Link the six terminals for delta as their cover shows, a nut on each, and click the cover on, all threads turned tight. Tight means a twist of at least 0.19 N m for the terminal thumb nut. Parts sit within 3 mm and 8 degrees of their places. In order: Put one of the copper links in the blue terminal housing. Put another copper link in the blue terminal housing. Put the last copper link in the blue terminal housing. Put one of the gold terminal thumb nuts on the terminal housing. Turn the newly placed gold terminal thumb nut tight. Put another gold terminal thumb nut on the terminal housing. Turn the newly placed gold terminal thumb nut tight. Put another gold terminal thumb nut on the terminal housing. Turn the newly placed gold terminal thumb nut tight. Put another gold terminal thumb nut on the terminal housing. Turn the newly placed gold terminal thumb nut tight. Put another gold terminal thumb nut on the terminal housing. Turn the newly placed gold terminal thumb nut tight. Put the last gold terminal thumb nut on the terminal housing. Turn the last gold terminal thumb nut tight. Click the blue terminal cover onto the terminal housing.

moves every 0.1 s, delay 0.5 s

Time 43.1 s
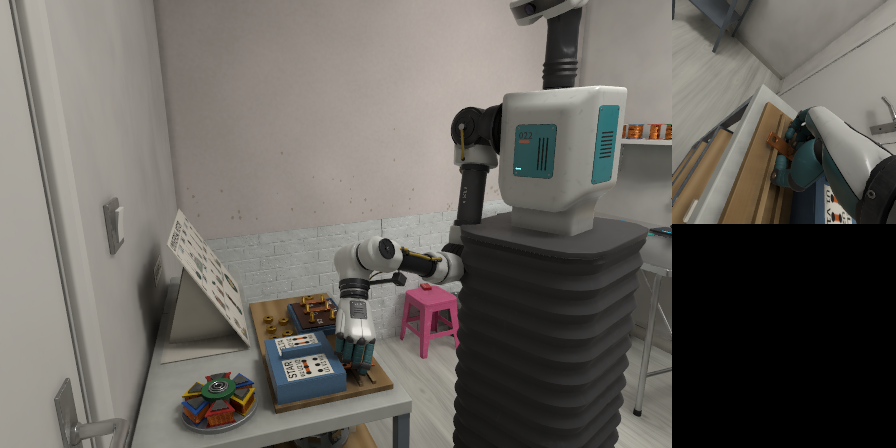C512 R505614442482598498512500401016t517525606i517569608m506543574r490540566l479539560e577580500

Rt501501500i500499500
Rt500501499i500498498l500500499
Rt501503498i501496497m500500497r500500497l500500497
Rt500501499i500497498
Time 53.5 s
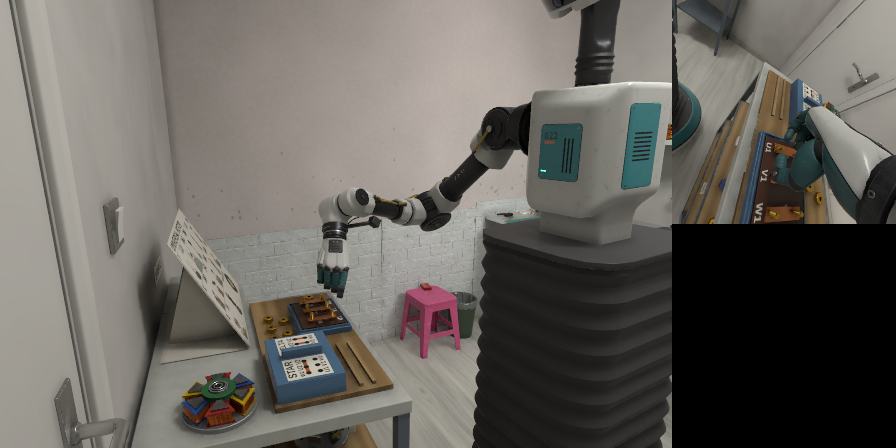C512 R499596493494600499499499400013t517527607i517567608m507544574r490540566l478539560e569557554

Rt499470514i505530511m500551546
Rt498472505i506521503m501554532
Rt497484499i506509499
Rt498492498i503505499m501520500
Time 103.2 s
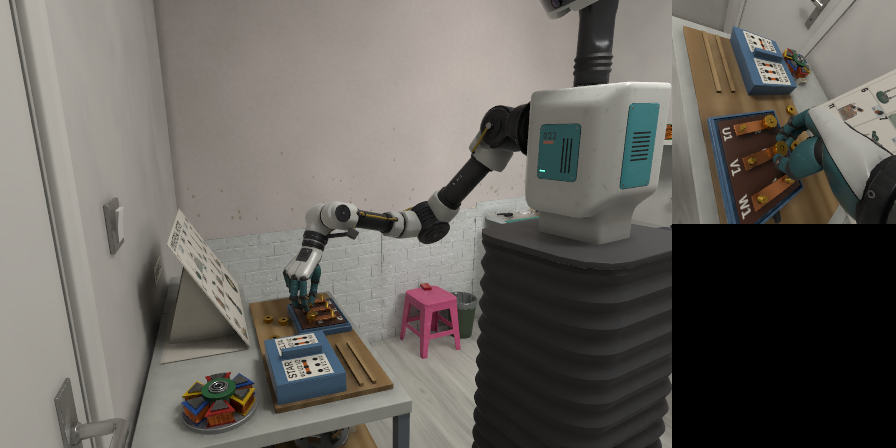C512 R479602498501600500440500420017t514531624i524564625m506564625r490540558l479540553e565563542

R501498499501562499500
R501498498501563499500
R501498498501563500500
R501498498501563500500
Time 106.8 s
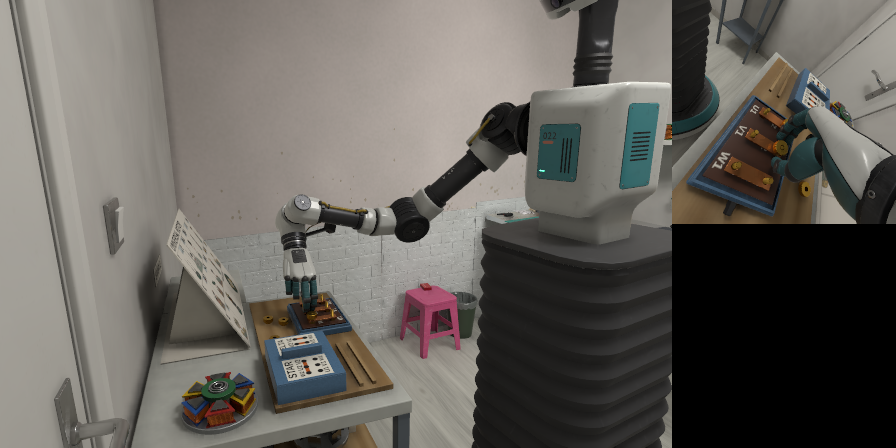C512 R479602498499600500533500405027t515526624i524567625m506568625r490540566l478539559e548557529

R501498499500502500500t500505499m500499499
R501498500500518500500i500496499m500498499r500500497
R501498500500539500500t500506499r500500497l500500498
R502498500500554500500i499495499r500500497l500500498
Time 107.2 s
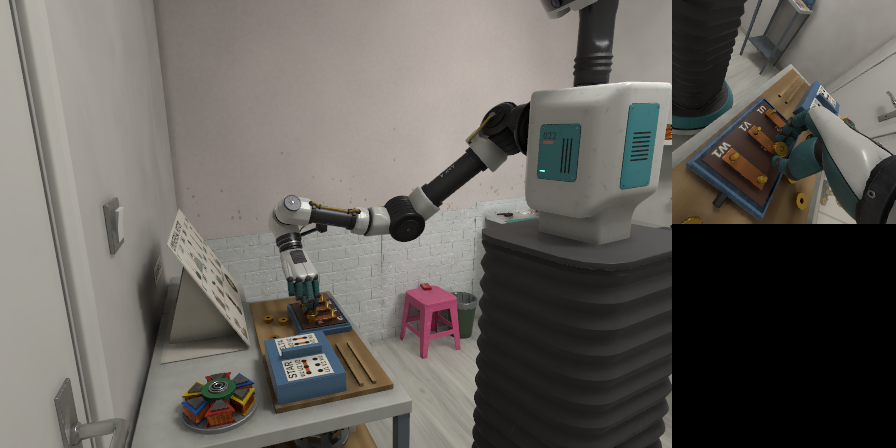C512 R479602497500600500542500409021t515528624i524563625m506564625r490540567l478539559e544555523

R502498500500558501500t501507498m500497499r500500497l501501498
R502498499499557501500t502508498i499494498m500496498r500500497l501501498
R501498498499555501500i499493498m500495498l500501498
R501498498499555500500r500501497l500500498
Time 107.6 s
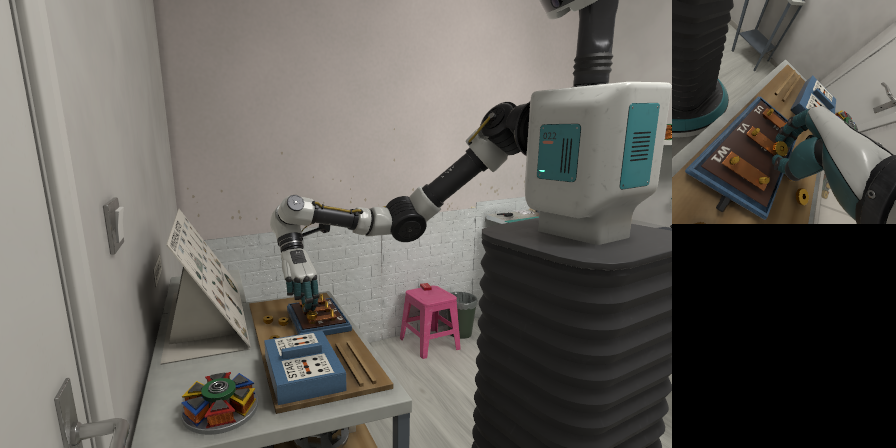C512 R479602497500600500529500404019t515530624i524563625m506564625r490540563l479539556e545556525

R501498498500556500500l500501498
R501498498500558501500
R501498498501558501500m500496499r499501499l500501499
R501498498501558500500
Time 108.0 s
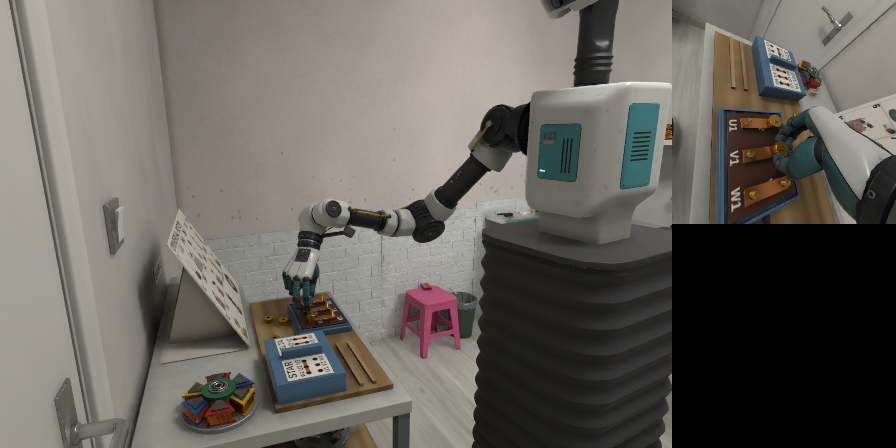C512 R479602498500600500456500410018t514531624i524563625m506564625r490540560l479540554e562562541

R500498499500560500500
R500499499500562500500t503508498r500501499
R500498499501563500500
R500498498501563499500
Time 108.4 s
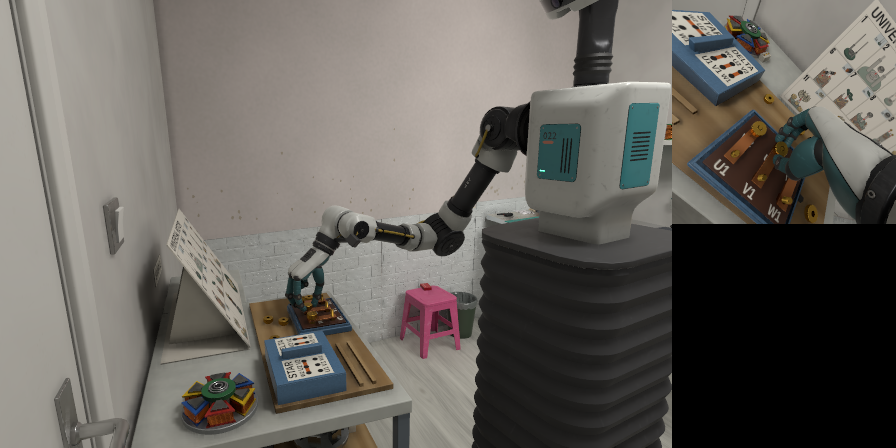C512 R479602497500600499407500463017t514530624i524562625m506564625r491541557l479541551e574570536

R500498498501564499500
R500498498501564499500
R500498498501564499500
R500498499501561499500t502507498i499495498m500497499r500501500
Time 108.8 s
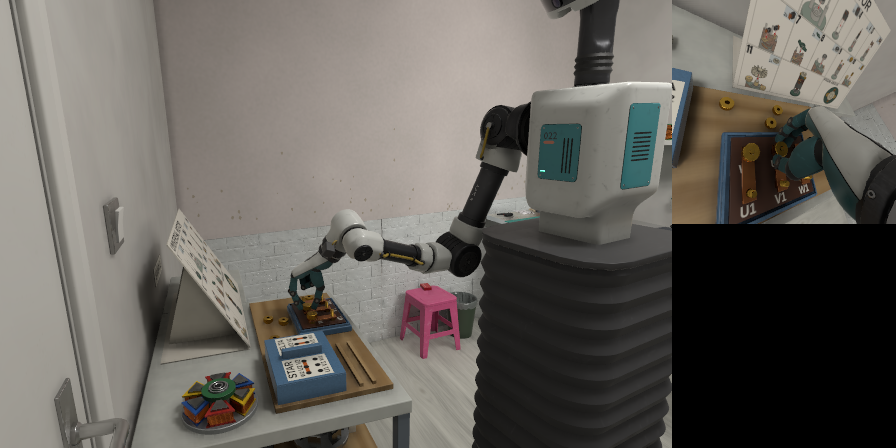C512 R479602497499600498408500540017t515530624i524562625m506563625r490542556l478541551e577578512

R501498499501545499500t501503499i500498499m500499499
R501498499500522499500t500499500i500501500m500501500r500499500
Rt501497500i500503500m500503500r500499500
R502497499500500500500t501495500i500505500m500504500
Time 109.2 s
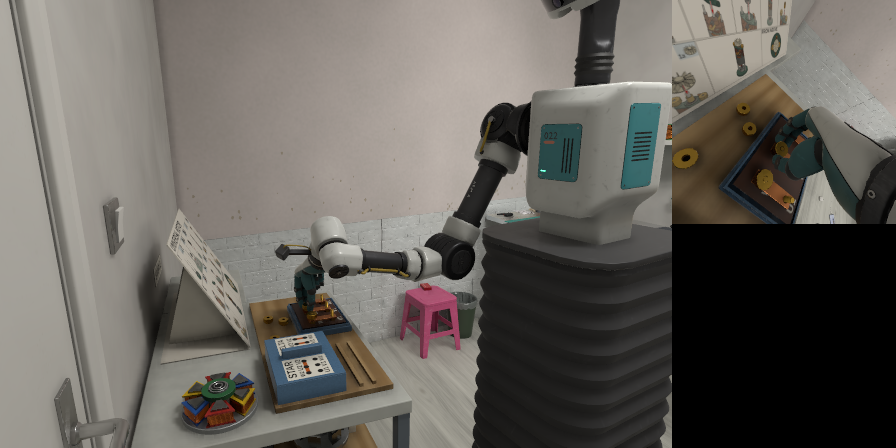C512 R479602497499600499468501595017t515530624i524562625m506563625r490542556l478541551e566573494

R502497499500482500500t501493500i500509500m500507500r500500503l500500502
R502496499500459500500t500495500r500499504l500499503
R503497499500442500500i499504500r500499503l501498506
R503497500501438501500r500499506
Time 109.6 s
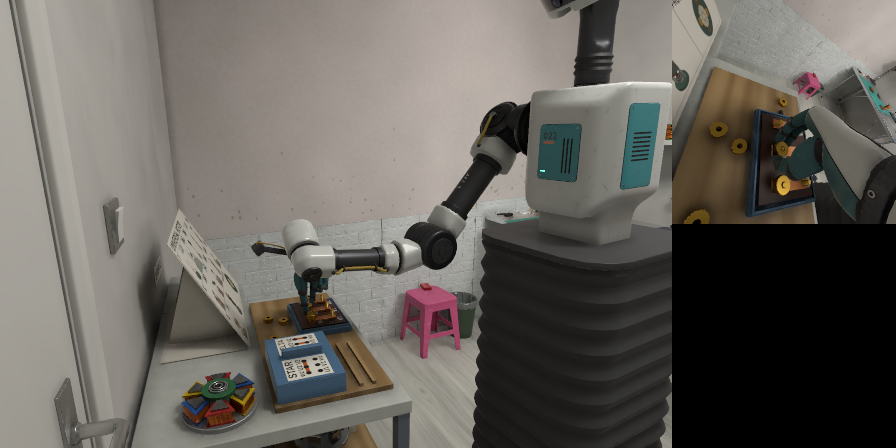C512 R479603497499600500517501598020t514529624i524563625m506564625r490542556l478541551e553564488

R502498500501437501500l500500503
R501498500501437501500r500500504l500500502
R501498500501437501500r500500502l500500502
R501498500500437500500
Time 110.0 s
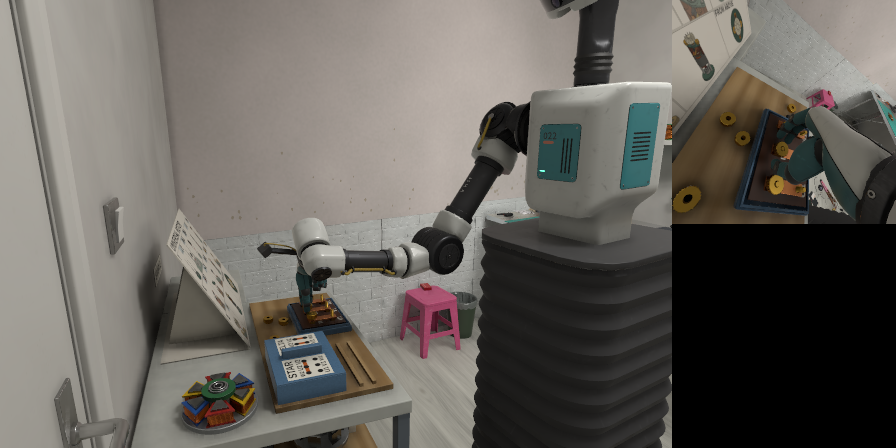C512 R479602497500600499484501599034t515523624i524572625m506571625r490541559l478541553e558567489

R501498500500439500500r500500501
R501498500500441500500
R501499500500442500500
R501499499499443500500
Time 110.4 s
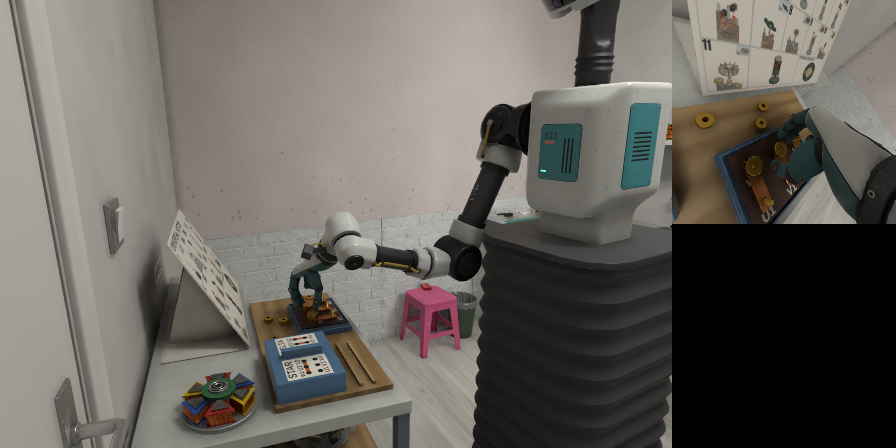C512 R479602497500600500416500555035t515522624i523572625m506572625r490540565l479540558e573577501

R500499500499443500500
R500498500499444499500
R499497500499445499500
R499498500499446499500t501504500i500498500m500499500r500500499
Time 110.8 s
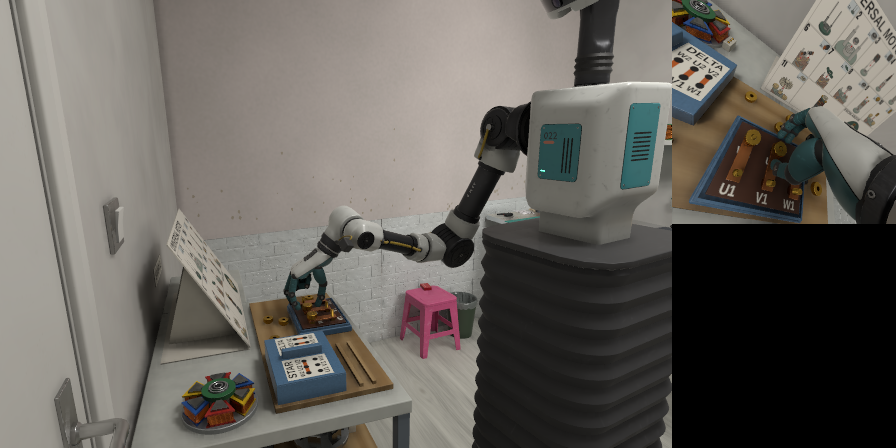C512 R479602497500600501402500478035t515522624i523572625m506572625r490540566l479540559e576575525

R499499500500445500500i500495500m500495500r499500500
R499500500500443500500t500508501i500492501m500492501
R500499499500442500500t500503500i500499500m500499500
R501498499500456499500t500503500i500495500m500495500
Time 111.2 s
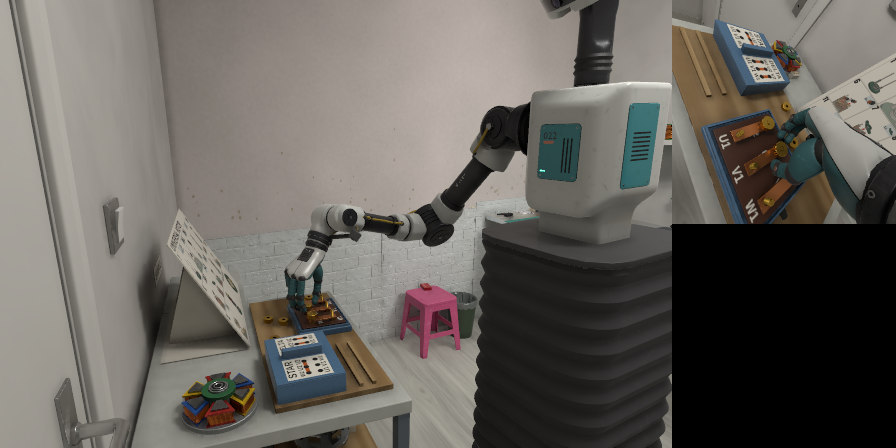C512 R479602497499600501444500417035t515522624i523572625m506572625r490540566l479540559e568565542

R502497499500477499500t500504500i500498500m500495500r501500500
Rt500499500i500499500m500495500
Rt500501500i500498500m500500499
Rt500505499i500496499m500500499r500500499l500500499
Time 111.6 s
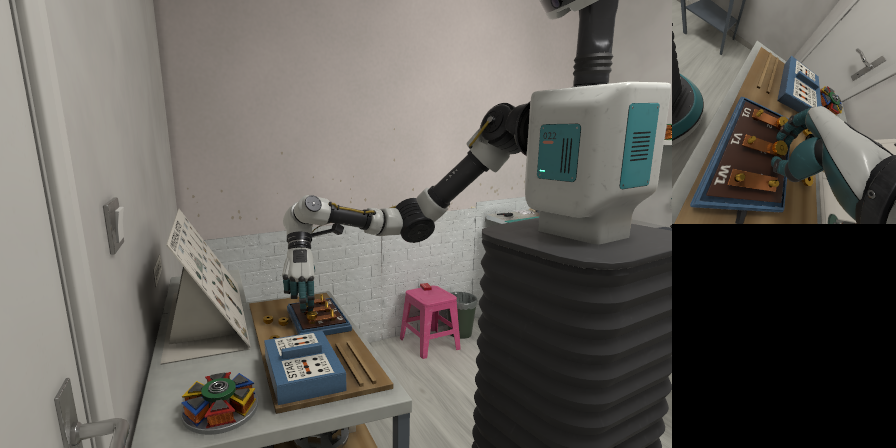C512 R479603498499600500513500401024t515528624i523566626m506566626r490540566l479540559e553559534

Rt501508498i500494498m500498498r500500497l500500497
Rt501506498i500496498m500497499
R501499500500516500500i499496499r500500497
R501499500500537500500r500500497l501501498
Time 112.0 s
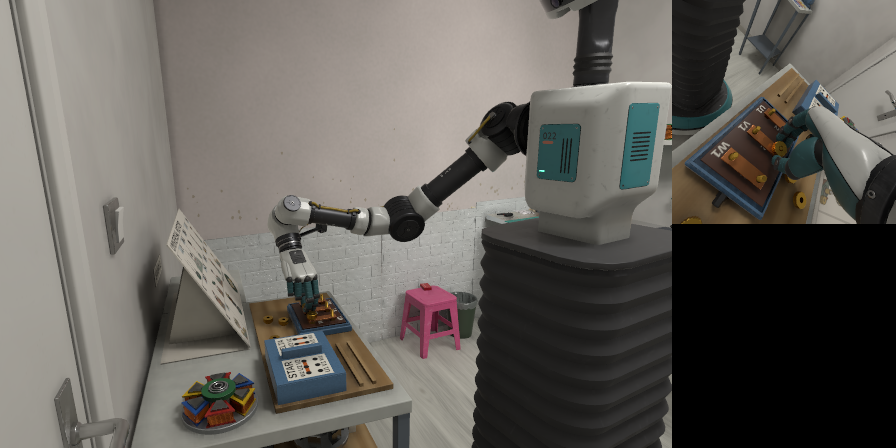C512 R479602497500600499542499409021t515528624i524565626m506563626r490540566l479540559e544555523

R502498500500553500500t500506498m500497499l501501498
R503498500500557500500t500507499i499494499m500496499r500500497l501501498
R502498499500557501500t501509498i499493498r500500497l500500498
R502498498499556501500m500495498l500500498
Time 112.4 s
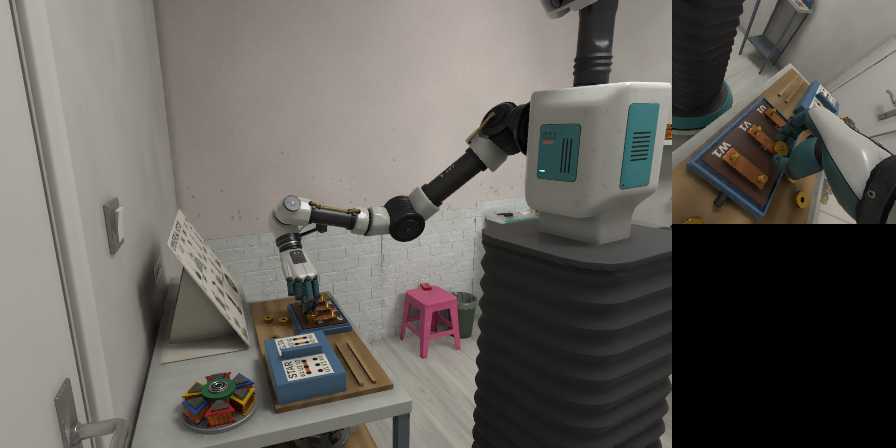C512 R479602497500600500541500409018t515530624i524563625m506563625r490540563l478540557e544555523

R502498498499556501500r499501498l500500498
R502499498499557500500l500501498
R501498498500557500500r500501499
R501498498500557500500
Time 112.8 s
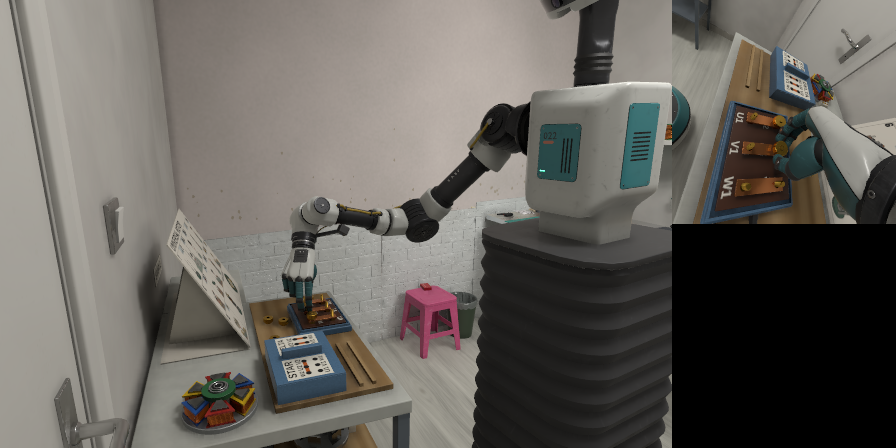C512 R479602498501600500476501403018t514531624i524564626m506564625r491540560l479541554e557560537

R501498498501558500500m500495498r500501499
R501498498501560500500
R501498498501562500500
R501499498501563500500t503509497r500501499
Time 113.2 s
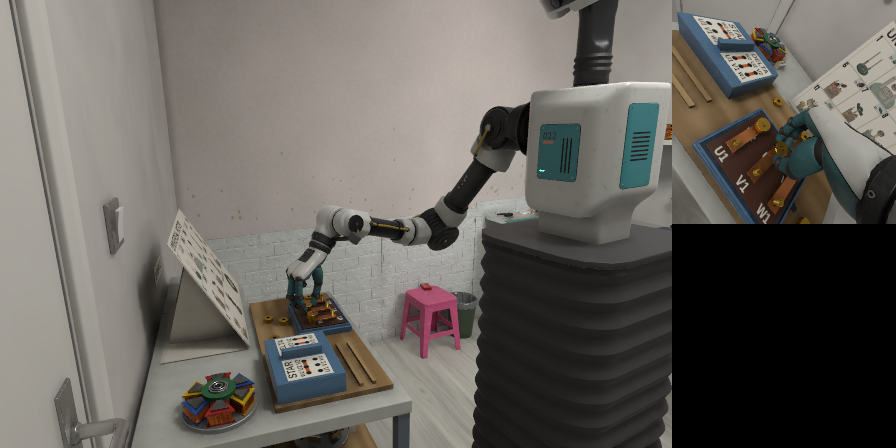C512 R479603497500600499417500445017t514531624i524563625m506563625r490541557l479541552e571567540

R501499498501564500500
R501498498501564499500
R500498498501564499500
R500498498500564499500
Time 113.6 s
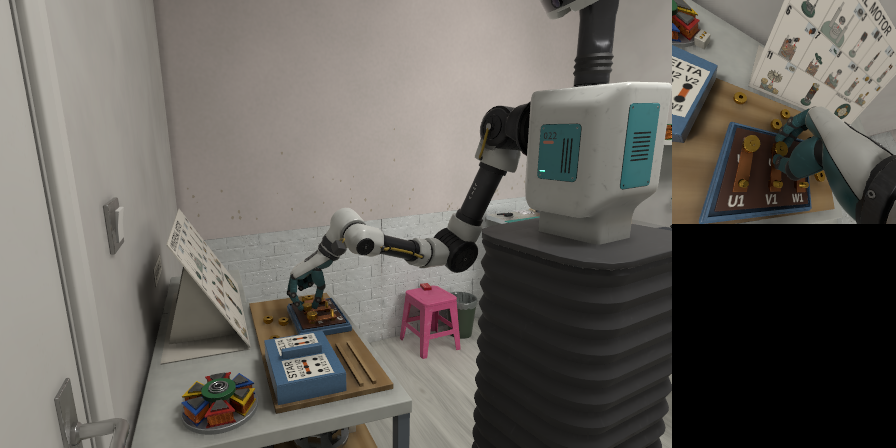C512 R479603497500600499402500518017t514531624i524563625m506563625r490542557l478542551e577577519

R500498498501563500500t502508499i499495499
R501498498501547500500t501504499i500498499m500498499
R501497499501525499500t500499500i500501500m500501500
R501498499t500497500i500503500m500502500
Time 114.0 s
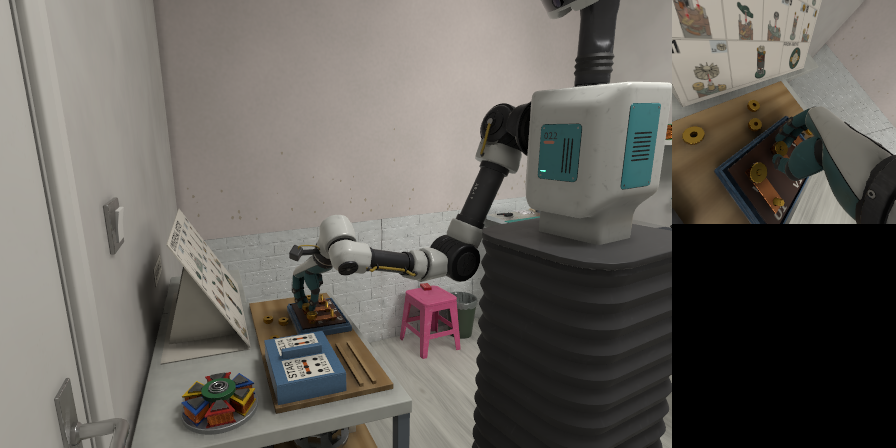C512 R479603497500600499447501585017t515531623i524563625m506563624r490543556l478542551e570575497

Rt501496500i500505500m500504500
R501497499500484500500t501494500i500508500m500507500r500498502l500499502
R501496499500461500500i500506500r500498506l500499503
R503496499500444500500r500500505l501497504
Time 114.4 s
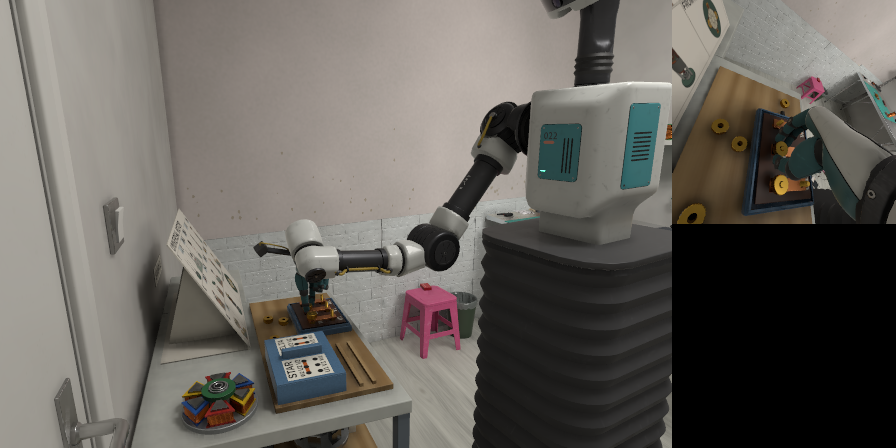C512 R479603497499600500515500599018t515530624i524563625m506564624r490543556l478542551e555565488

R504497500500438501500m500501501r500499503l501499505
R503497500500436501500t500499501r500500502
R502498501501437501500r500500502l500500503
R501498501501437501500r500500502
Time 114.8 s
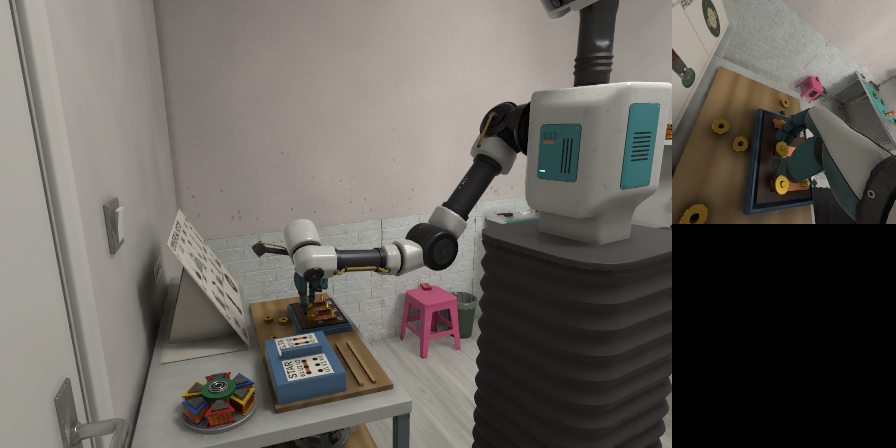C512 R478602497500600500505500600030t515525624i524570625m506569625r490541557l478541552e554564488

R501499500500437500500r500500502l500500502
R500498499500438500500r500500502
R500498499500440500500r500500502
R501498500500442500500
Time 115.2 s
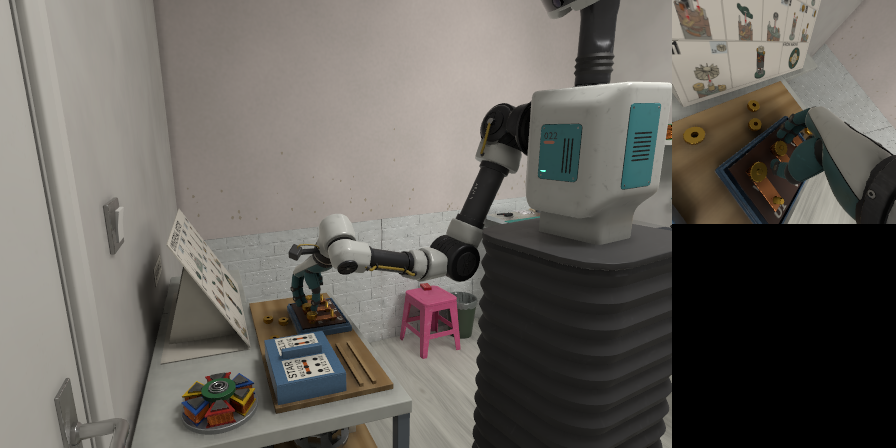C512 R479602497500600499431501573034t515522624i524572625m506572626r490541562l479539557e570575497

R501499500499443500500
R500499500499444500500
R500499500499445499500
R499498500499444499500t500501500m500499500
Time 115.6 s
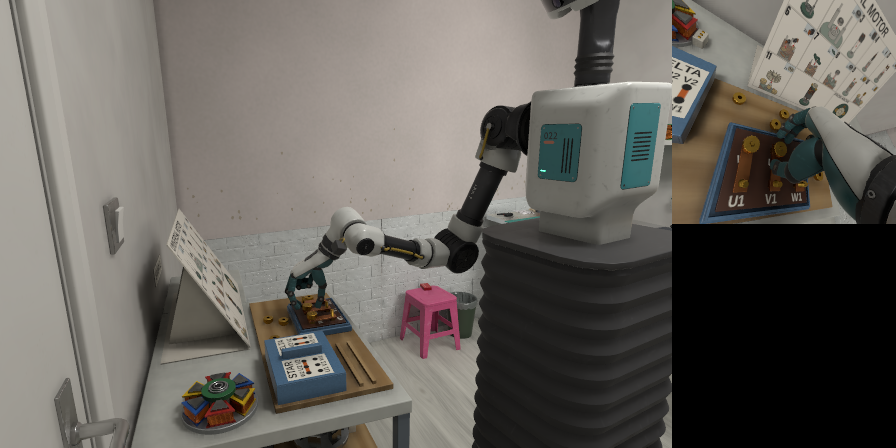C512 R479602497500600500400500499035t515522625i524572625m506572626r490541565l479539559e577577518

R499498500499445499500t500506499i499498500m500497499l500500499
R499498500499445500500t500505500i500495500m500495500l500499500
R499499500500444500500t500505500i500489500m500495500
R500499500500442500500t500504500i500495500m500495500
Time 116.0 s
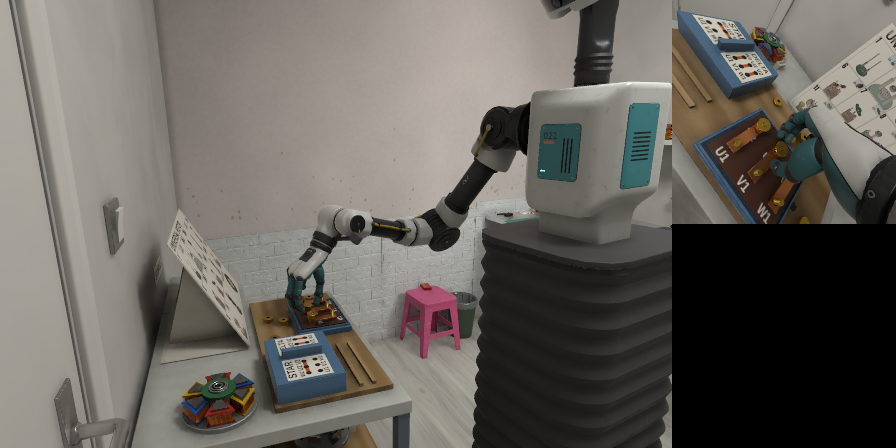C512 R479602497499600501428500431035t515522625i524572625m506572626r490541566l479539560e572568539

R501498498500454499500t500504500i500494500m500495500
R502498499500475499500t500504500i499499500m500495500l500501500
R502498500t500501500i500498500m500499500
Rt500506498i499497499m500499499r500500499l501501499
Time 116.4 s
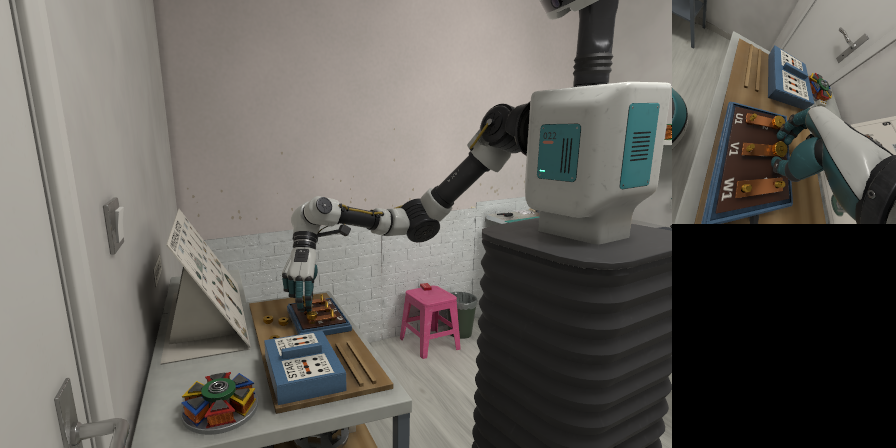C512 R479602498499600500492500400026t515527624i524569625m506568625r490540566l479539559e558560538

Rt500510497i499494498m500498498r500500497l501500497
R501498500501505500500t501511497i499494498m500496498l501500497
R501498500501524500500t501511497i499493498m500494498r500500497
R502498500500544500500r499500497l500500498
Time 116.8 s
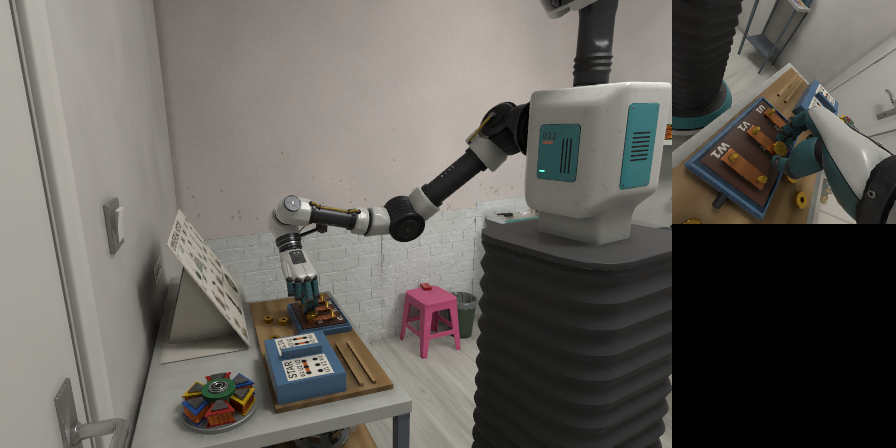C512 R479602497500600499542499409020t515529625i524564626m506563626r490540566l478539560e544555523

R503498500499556501500l500500498
R503498500499559501500r500500497l500500498
R502498499499557500500r500501497l501501498
R502498499499555500500
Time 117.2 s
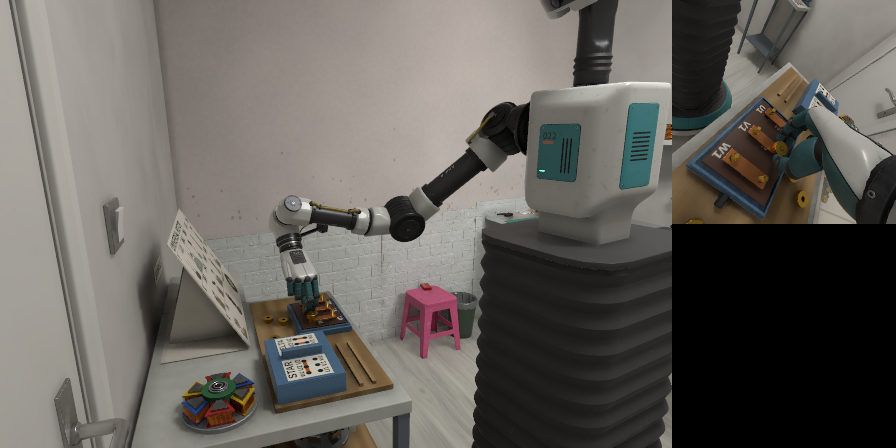C512 R479603497500600500538500407018t515530624i524563626m506563625r491540563l479539557e544555523

R502498498500556500500r500501498l500501498
R502498498500557501500
R501498498500558501500
R501498498500558501500t503510497r500501498l500501499
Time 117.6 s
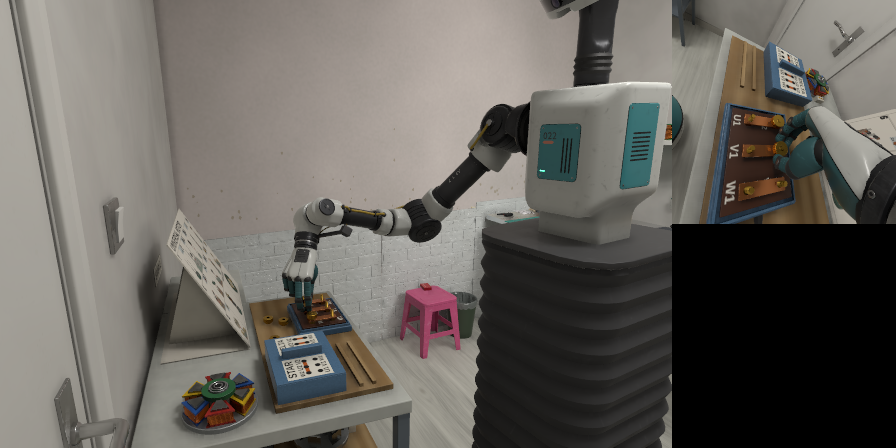C512 R479603498500600500468500405017t514531624i524563626m506564625r490540560l479540554e559561539

R501498498500559500500
R501498498501560500500
R501498498501562499500
R501498498501563499500
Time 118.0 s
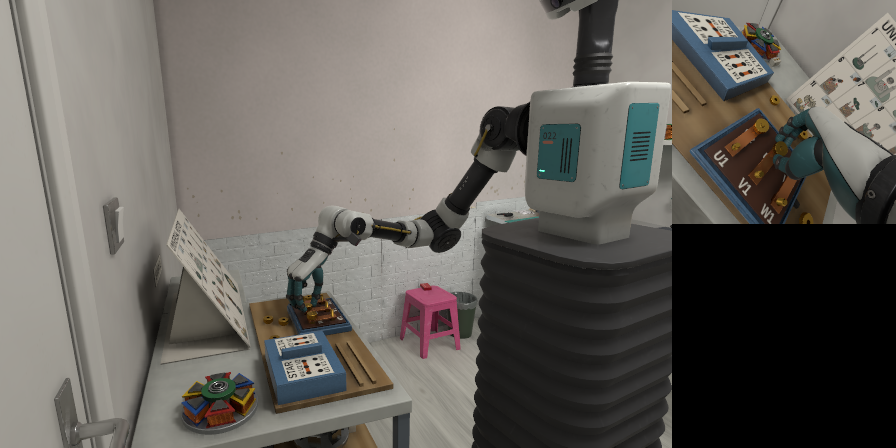C512 R479603497500600499413500451017t514531624i524563626m506563625r490541558l479541552e572568539

R500498498500564499500
R500498498501564500500
R500498498501564500500
R500498498501564499500
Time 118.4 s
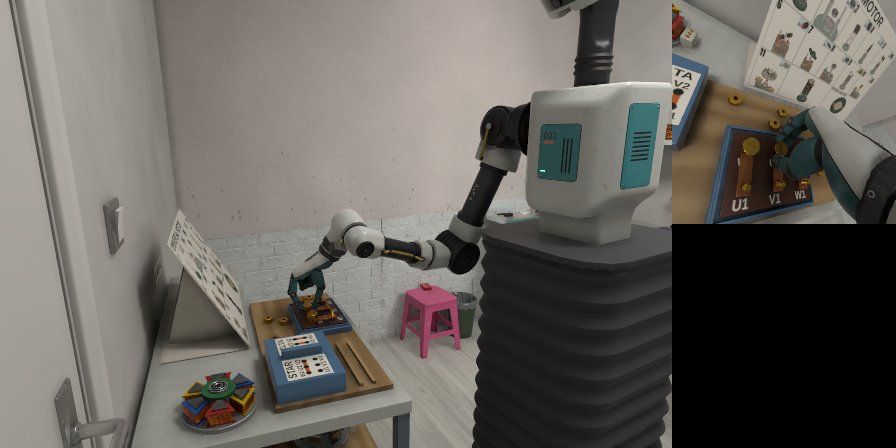C512 R479603497500600499403500526017t515531624i524563626m506563625r490542556l478542551e577577516

R500498498500559499500t502508498i499496499m500496498r500501500
R501497499500537499500t501502500i500499500m500499500r500501500
R501497499500516500500t500499500i500501500m500501500r500499500
Rt500497500i500503500m500503500r500499500
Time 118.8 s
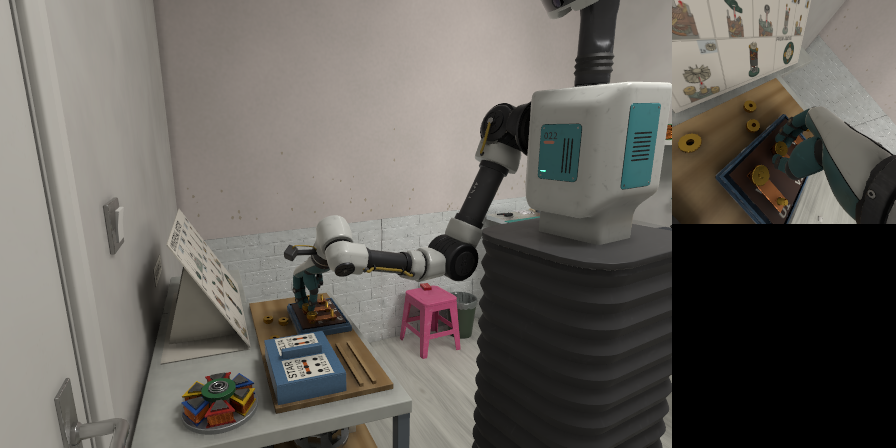C512 R479603497500600499454501589017t515530624i524563625m506563625r490542556l478542551e569574496

R501498499500496500500t501495500i500506500m500506500
R501497499500474500500t501492500i500509500m500508500r500499502l500498504
R502497499500452500500t500495500i500506500m500505500r500499506l500499504
R503497500501438500500i500502500r500499505l501497504
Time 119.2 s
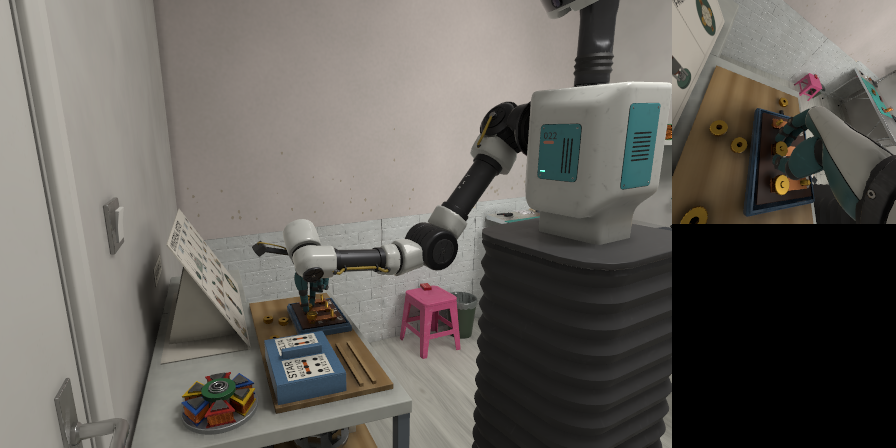C512 R479603497500600499516501599019t514530624i524563626m506564625r490543556l478542551e554564488

R503497500501435501500l501498503
R503497500501436501500r499500502l501499503
R502498500501435501500
R501498500500435500500r500500502
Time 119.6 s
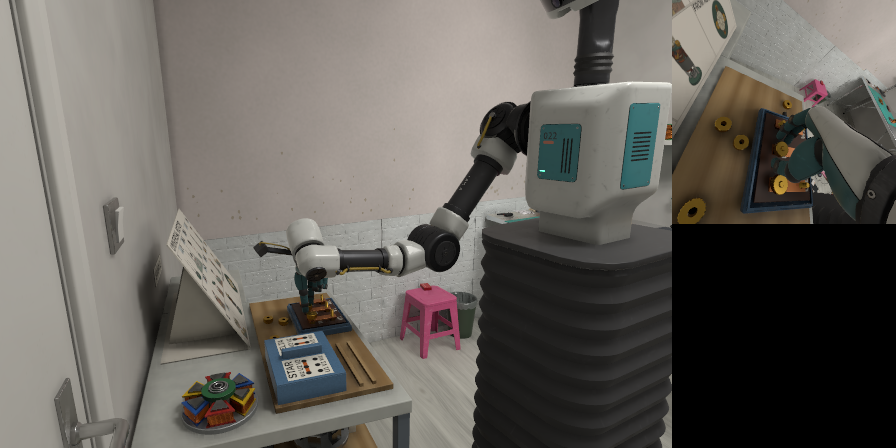C512 R478602497500600499498501600033t515523624i524571626m506571625r491541557l478540553e555565488

R500498500500436500500r500500502l500500502
R501498500500437500500r500500502
R501498500500439501500t500503500i500497500m500497500r500500502
R501499500499441500500t501504499i499496499m500498499r500500501l500501500
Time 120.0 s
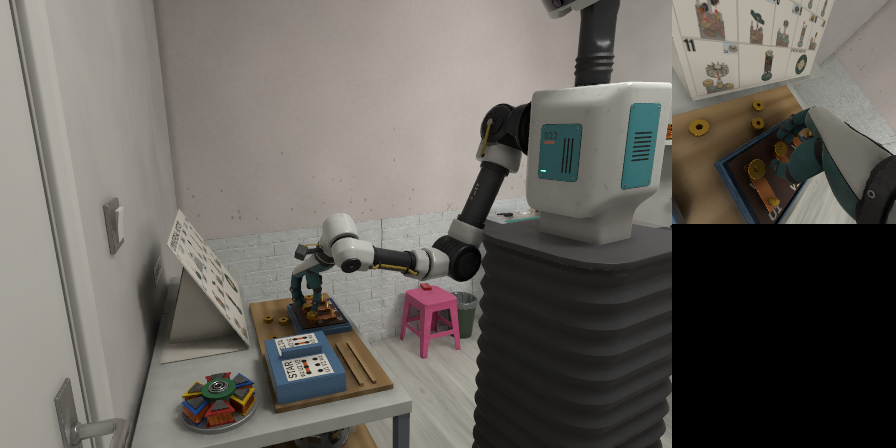C512 R479602497500600500423500564034t515522624i524572626m506572625r490540562l479539558e571576499

R500499500499443500500t500503500i500497500m500497500r500500501
R500500500499444499500t500509500i500494500m500495500
R499499500499445499500i500496500
R499499500499451499500t500503500i500494500m500495500
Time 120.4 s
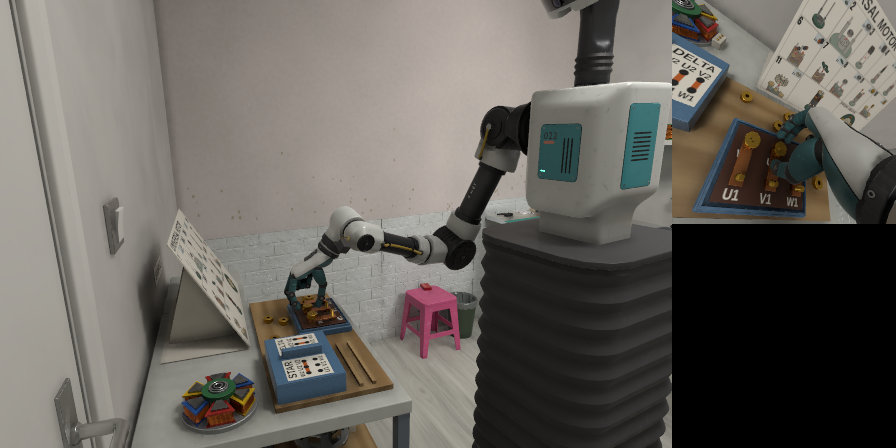C512 R479602497500600501401500486034t515522624i524571626m506572625r490540565l479539560e577576522

R500498499499470500500t500498500i500496500m500498500
R500498499499488500500t499503499i500498499
R501498500t500510498i499497499m500499499r500500497l500500498
Rt500513497i499497499m500497498l501500497
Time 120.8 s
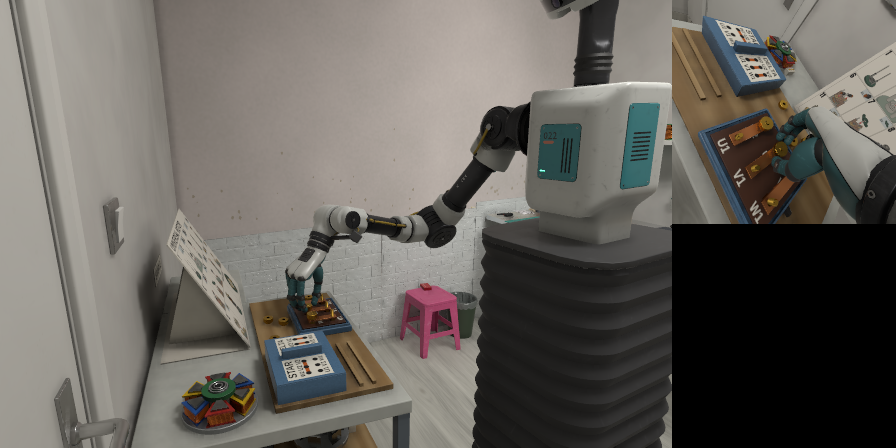C512 R479602497500600501438500422022t515529624i524566626m506567625r490540566l478540559e569566541

Rt500509498i499498499m500498499r500500497
Rt500512496i499494498m500495498r500500497l501501498
Rt500514495i499492497m500493497r500500497l500500498
R501499499500513500500t500515495i499491498m499492497l500500498
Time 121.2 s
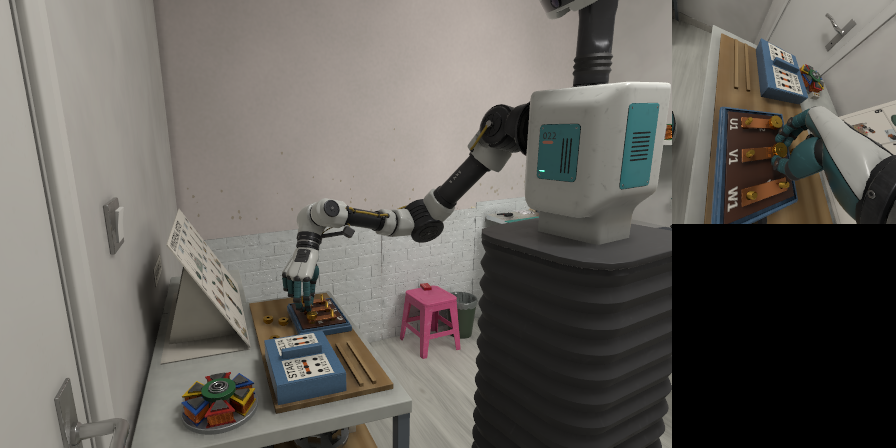C512 R479602497499600499469499405020t516528624i524563625m506564625r490540566l478540559e561561541

R501499499500531500500t500516495r500500497l500500498
R502499499500545500500t500517495l500501498
R501499498500550500500t501518494i498491497m500492497r500501497l500501498
R501500498500550500500t502519494i498490497l500501498
R500500498500551500500t503520493m500490496l500501498
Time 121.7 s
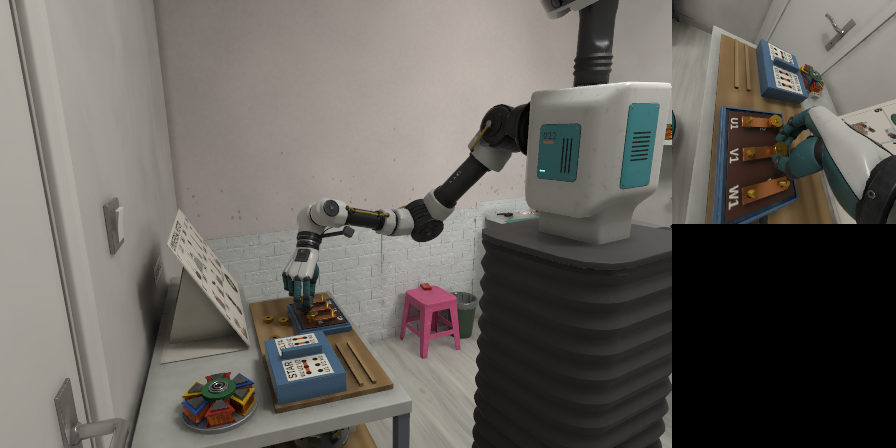C512 R479602498500600499469499405018t516531624i524563625m507564625r490540561l479540556e561561541

R500500499500550500500i499490496r500501499
R500500499501551499500t504521492
R500500499501544499500r499501499
R500499499501535500500
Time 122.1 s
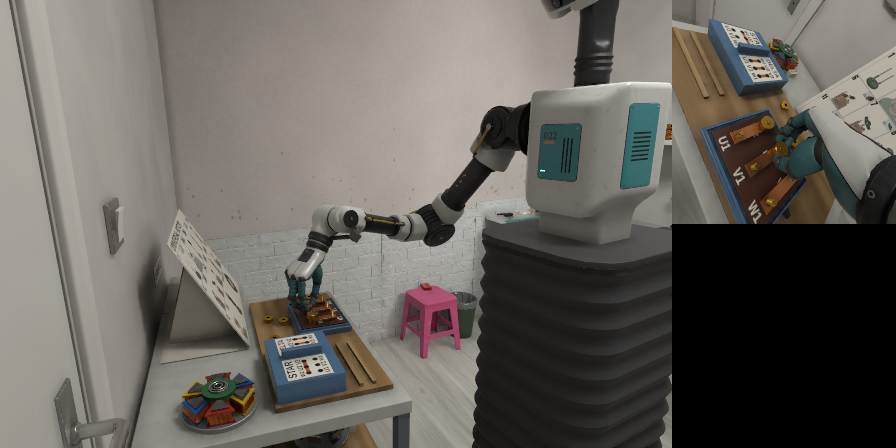C512 R479603497500600499428499431016t514532624i524563625m506564625r490540558l478541553e570566541

R501500499501528500500
R501499500501526500500
R501499500500525499500t507521493r500501499
R500499500500525499500
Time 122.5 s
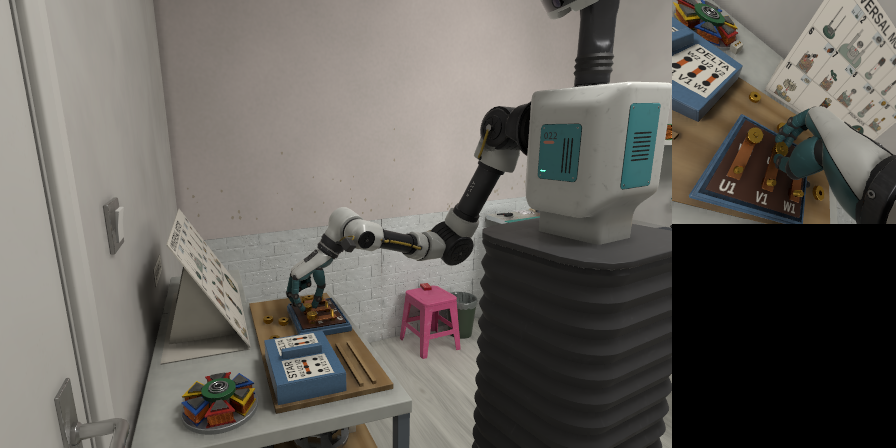C512 R479603497500600499401499490016t513532624i524562625m506564625r490542557l478542551e577575525

R500499500500525500500
R501499499501525500500
R501499500501525500500
R501499500500525499500t510521493
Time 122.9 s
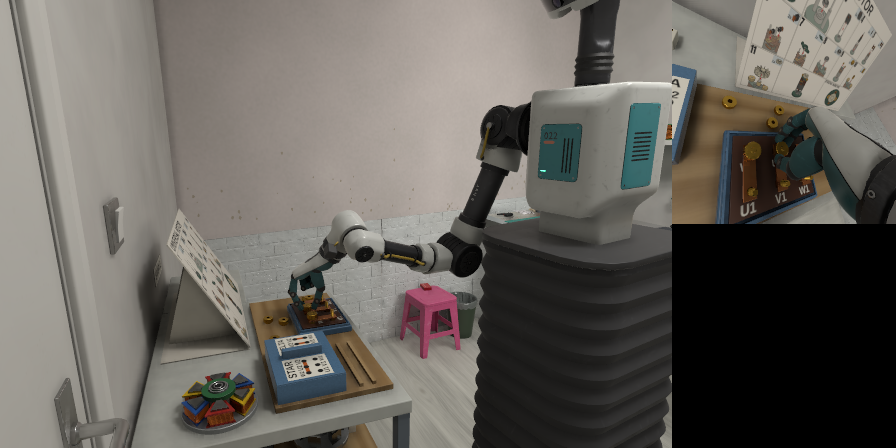C512 R479603497499600499405499532016t512532623i525562625m506564625r490542556l478542551e577578511

R501499500500525500500
R501499500500526500500t512521493i497491498m499488496
R501499500500526500500
R502499501500526499500
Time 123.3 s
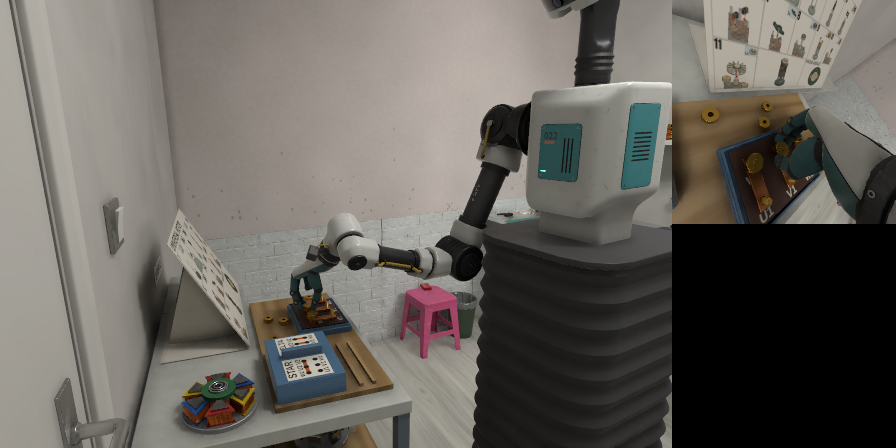C512 R479603497499600499420500561016t511532623i525561624m506564625r490543556l478542551e574577502

R503499501500525499500
R503499500500525499500t502519493m500485494
R504499500500519500500t498514495
Rt496510497i499497499m500486495
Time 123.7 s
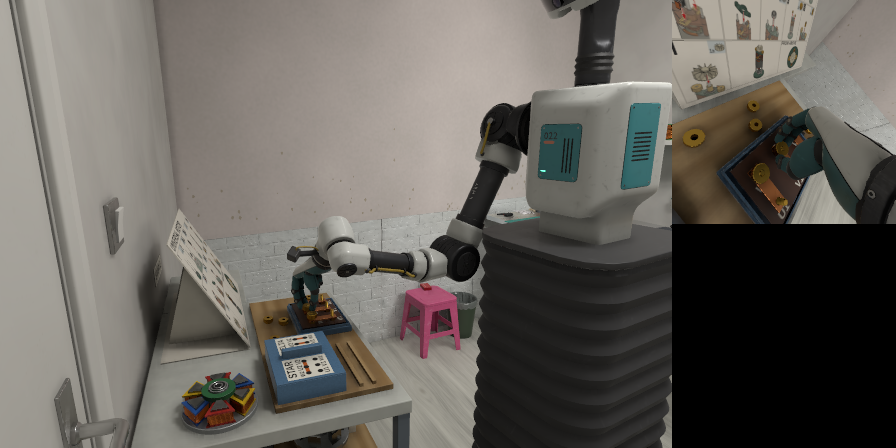C512 R479603497499600500444500583015t512532623i525560624m506565625r490543556l478542551e569574495

Rt494507497m500490497
Rt494506498m500492497
Rt493504499i501500500m500493498
Rt493501500i500501501m500494498
